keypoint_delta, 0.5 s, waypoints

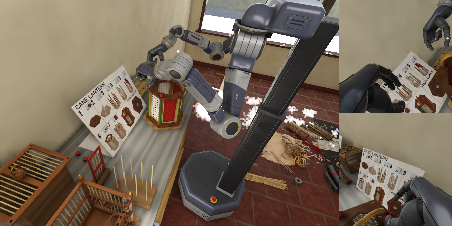R -41 447 883, 4 80 -60, -100 0 -5, 22, tips 15 21 124, 15 72 125, 6 43 74, -10 40 66, -22 39 59. L -66 399 657, -27 93 26, 66 38 -65, 30, tips 15 -24 125, 24 -69 125, 7 -69 125, -10 -40 66, -21 -39 60. Base. Camera 735, 6 65 76, 100 -9 0

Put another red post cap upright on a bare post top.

R500510497492499500506499501t500503501i501496499m500500500r500501500l501500500 L500500500503502497497498503t500501499i500500500m500500500r500500500l500500500 B500500500
